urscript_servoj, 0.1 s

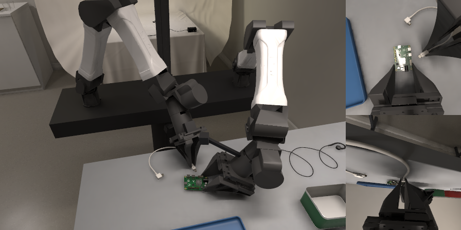R joints 50 27 122 -10 116 27, 391 1 813, 72 17 -68, -23 97 0, 10. L joints 20 52 78 46 60 98, 461 20 814, -12 -49 -86, -97 23 0, 44. Camera 818 -128 1331, -78 14 -60, 20 98 -2
servoj([0.8643, 0.4707, 2.1308, -0.1813, 2.0209, 0.4631]) # right
rq_move(222) # right
servoj([0.3550, 0.8999, 1.3681, 0.8031, 1.0489, 1.7141]) # left
rq_move(106) # left

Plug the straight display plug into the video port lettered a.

rq_move(255) # right
rq_move(55) # left
